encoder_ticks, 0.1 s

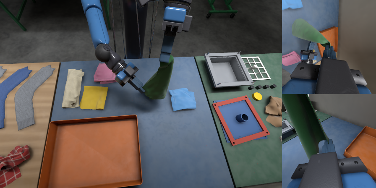R joints -18 -6 91 61 -38 -75, 502 45 193, 56 74 -36, 82 -57 10, 2. L joints -20 4 138 -8 -103 92, 487 98 396, 62 -9 -78, 76 -20 62, 2. Torso joints 841. Base. Camera 738 10 704, -39 5 -92, 0 100 6
1845,1980,3081,2744,1620,1189,2,1821,2089,3617,1961,872,3097,2,841,0,0,2048

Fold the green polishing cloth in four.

1866,1979,3096,2735,1578,1157,0,1825,2094,3618,1951,857,3008,0,841,0,0,2048
